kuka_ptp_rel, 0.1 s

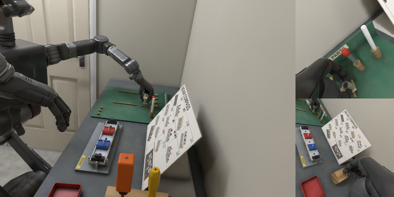R joints 108 57 -69 72 107 -92 -29, 519 -350 312, 0 0 -100, 64 77 0, 64, tips 14 7 124, 21 86 126, 4 87 126, -13 87 122, -27 89 109. L joints 112 66 -119 97 65 -53 56, 548 406 61, 0 0 -100, -97 -25 0, 12, tips 16 -33 124, 24 -61 125, 6 -59 125, -9 -40 60, -21 -40 54. Torso joints 266. Base. Camera 846 -651 593, -23 87 -43, 94 31 11

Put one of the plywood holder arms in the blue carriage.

R: GRIP(64.0)
L: PTP_REL {A1 1.20, A2 0.48, A3 0.96, A4 2.01, A5 2.20, A6 -0.98, A7 -3.32}
L: GRIP(0.0)
L: SET_ring({ring_x -0.9, ring_y -1.0, ring_z -1.5})
